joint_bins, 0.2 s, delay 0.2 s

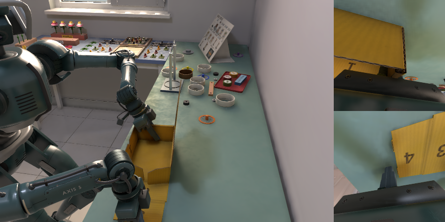R joints 74 47 -73 84 73 -85 30, 562 -284 784, 18 2 -98, -9 100 0, 0. L joints 81 35 -92 109 -129 81 -97, 516 116 783, 51 5 -86, -9 100 0, 9. Torso joints 251. Base. Camera 721 -722 1415, -16 84 -51, 98 19 0

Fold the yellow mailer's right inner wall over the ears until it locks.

127 128 128 127 128 129 127 1 128 128 128 127 128 128 128 14 128 128 128 128
